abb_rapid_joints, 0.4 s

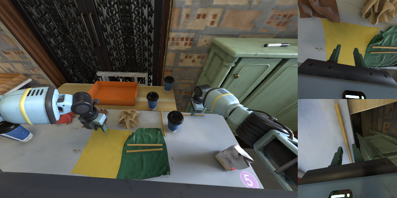R joints 85 22 -73 41 70 -78 -73, 628 -290 38, -1 1 -100, 100 0 -1, 30. L joints 114 58 -116 117 82 -69 53, 414 284 129, 0 0 -100, -13 -99 0, 40. Torso joints 460. Base. Head 3 45. Camera 161 4 630, 71 4 -71, 5 -100 0
T_ROB_R: MoveAbsJ [85.0,22.5,-72.9,40.9,70.3,-77.7,-72.8], vmax, fine, tool0;
T_ROB_R: g_MoveTo 30.0;
T_ROB_L: MoveAbsJ [113.8,57.5,-115.5,116.7,81.8,-69.2,52.8], vmax, fine, tool0;
T_ROB_L: g_MoveTo 40.1;
Set_torso [460.3];
Set_base [0.0,0.0,0.0];
Set_head [3.1,45.0];

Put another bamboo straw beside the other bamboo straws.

T_ROB_R: MoveAbsJ [83.6,19.8,-72.6,35.4,69.8,-74.9,-75.4], vmax, fine, tool0;
